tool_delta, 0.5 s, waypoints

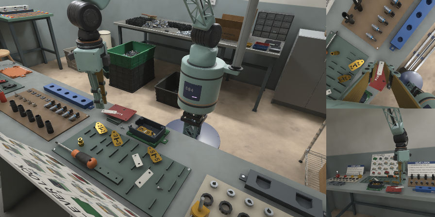R -244 464 724, 3 100 2, 6 -3 100, 27. Base. Camera 1386, 3 56 83, 100 -5 0

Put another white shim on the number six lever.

R513507513499502508500 B500500500
